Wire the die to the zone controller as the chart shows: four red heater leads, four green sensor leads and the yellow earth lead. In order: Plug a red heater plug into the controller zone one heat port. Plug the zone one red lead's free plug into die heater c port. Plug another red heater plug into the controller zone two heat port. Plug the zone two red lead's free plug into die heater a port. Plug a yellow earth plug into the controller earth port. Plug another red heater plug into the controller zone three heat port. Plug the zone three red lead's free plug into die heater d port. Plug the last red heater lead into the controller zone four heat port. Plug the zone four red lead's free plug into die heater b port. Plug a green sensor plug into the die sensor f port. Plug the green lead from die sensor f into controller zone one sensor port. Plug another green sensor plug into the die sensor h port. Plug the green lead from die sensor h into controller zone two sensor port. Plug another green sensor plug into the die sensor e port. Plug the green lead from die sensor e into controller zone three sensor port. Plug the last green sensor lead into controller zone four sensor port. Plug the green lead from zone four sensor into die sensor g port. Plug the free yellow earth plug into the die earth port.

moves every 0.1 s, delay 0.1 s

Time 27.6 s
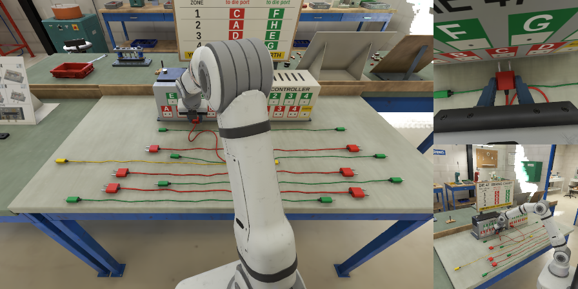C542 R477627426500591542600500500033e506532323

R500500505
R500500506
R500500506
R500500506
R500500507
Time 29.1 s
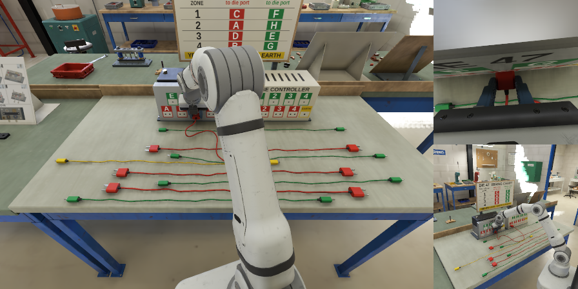C542 R477627434500591541600500500033e505537330

R500500500
R500500499
R500500498
hold
hold
R500499498500500500510
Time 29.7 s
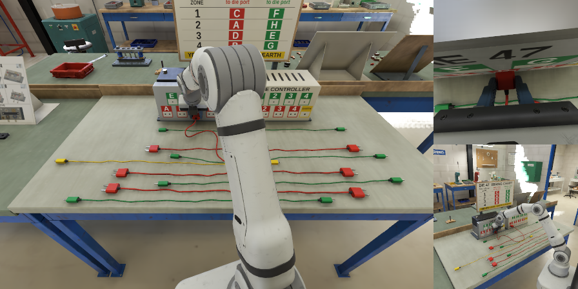C542 R477627433500590543600500500033e505536328

hold
hold
hold
R500499499
R500496498
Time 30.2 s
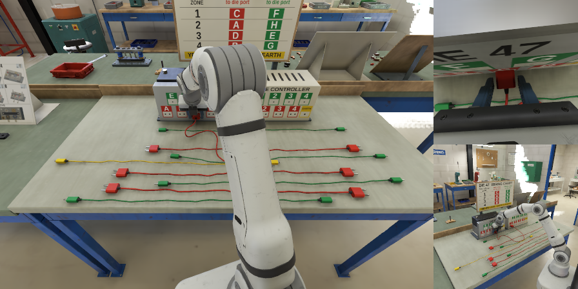C542 R477627433500590543600500500043e505535328

R500490494
R500483489
R502478483500501500500
R505475478500502500500
R514478477500504500500
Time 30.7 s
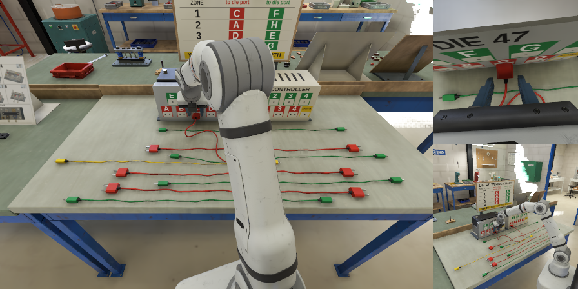C542 R477621429500590543600500499043e507532323

R526483478500507500500
R540491482499511500500
R551497486499515500500
R557501488500517500500
R559502489500518500500
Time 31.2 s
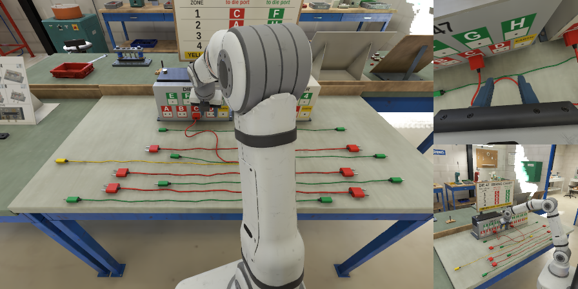C542 R495614418507591542598501481043e513525312

R559502489500518500500
R559502490499517499500
R559502489500517499500
R559502489500518499500
R560502489500518500500
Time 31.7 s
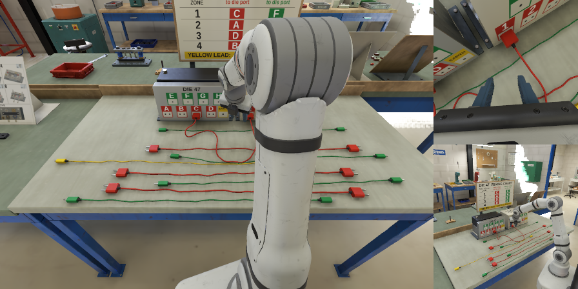C542 R525615413520590538588501453043e521523307

R559502489499518500500
R559502489500517500500
R559501489500517499500
R559501489500518499500
R558502489499518499500
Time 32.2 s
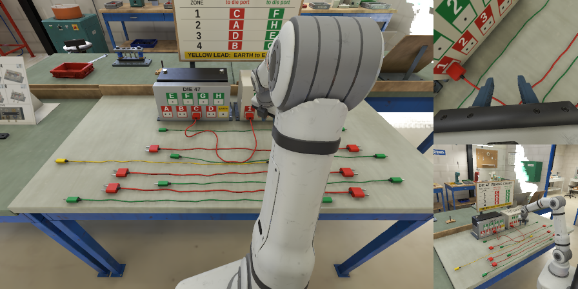C542 R555616407530591530570501428043e528522306

R558502489500518499500
R559502489500517500500
R559502488500517500500
R558502488500518500500
R558502488500518499500
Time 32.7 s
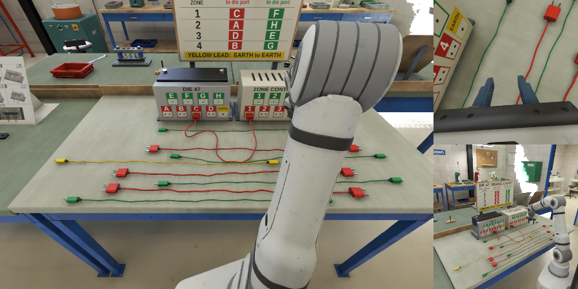C542 R585618401537591519544501410043e536524310

R558502489499517499500
R558502489499517499500
R557502488500517499500
R556503488500517499503
R553504489500516500500
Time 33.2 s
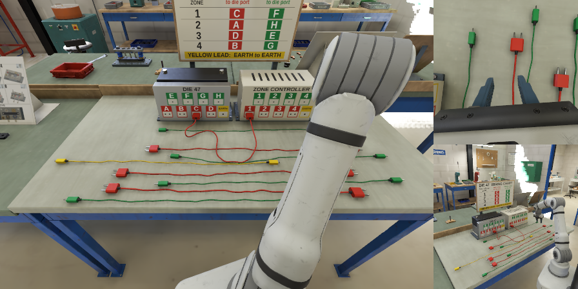C542 R611619396541591508518500402043e547529316

R545508491500514500500
R533512493500510499500
R520514496500506499500
R509513499
R503509499500501500500
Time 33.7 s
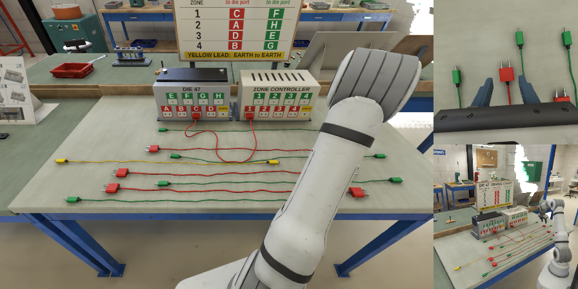C542 R632624392542591499497500400046e558535321

hold
hold
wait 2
R500504500500499500500
R501509500500498500500
R502515500500497499500
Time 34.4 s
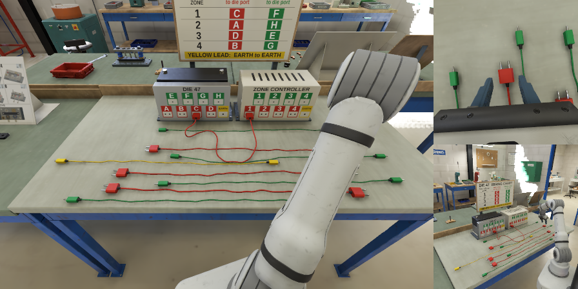C542 R632626392542591498496500400046e559536322

R503519500500496499500
R503519500
R504516500
R503511499
R502508499
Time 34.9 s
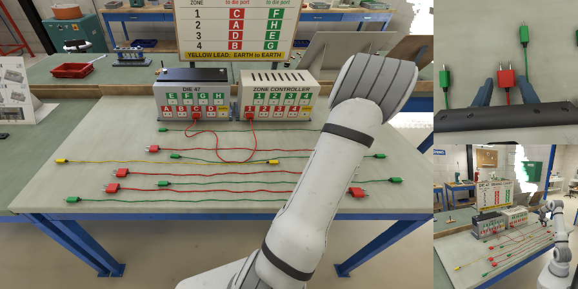C542 R633634392543590500501500400046e561538324

hold
R500501500
hold
R500500500500500500460
R500500500500500500460
R500500500500500500460
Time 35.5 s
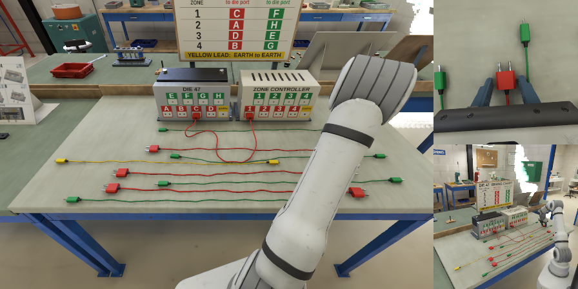C542 R634637392543590500501500400046e562539325

R500499500500500500461
hold
hold
R500500500
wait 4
R500494500
R499487500
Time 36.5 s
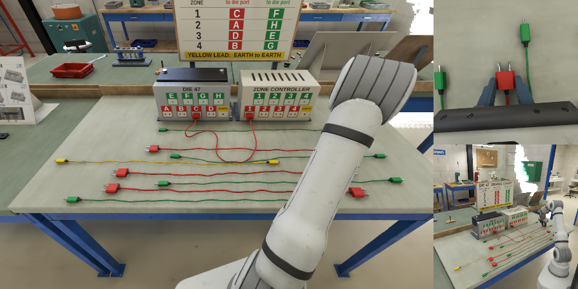C542 R634637392543590500501500400033e562539325

R497478501500498500500
R494473502500496500500
R487473505500493500500
R480477508500489500500
R472485511500484500500
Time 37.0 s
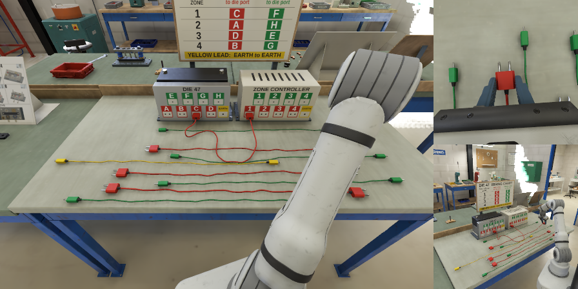C542 R631626393543590503506500400033e558535321

R467492512500481501500
R464495513500480501500
R464495513500480500500
R464495513500480500500
R464495513500480501500
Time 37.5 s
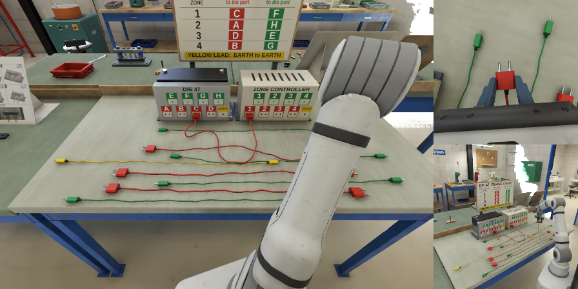C542 R615621399540590516537500407033e550530316

R464496513500479501500
R463496513500479500500
R463497513500480500500
R463497513500480500500
R463498512500480501500
